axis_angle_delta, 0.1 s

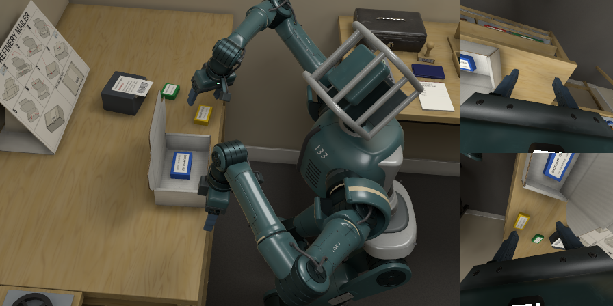R 440 -155 1037, 30 -22 -93, 82 56 13, 77. L 394 236 1007, 20 -1 -98, 0 100 -1, 70. Base. Camera 340 1042 2050, 1 -70 -72, -100 -5 3

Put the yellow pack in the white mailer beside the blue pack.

right position: 0.4 -2.1 -1.7; rotation: 0.16 0.25 -0.96 9.9
left position: 0.0 0.0 0.0
base: 0.0 0.0 0.0
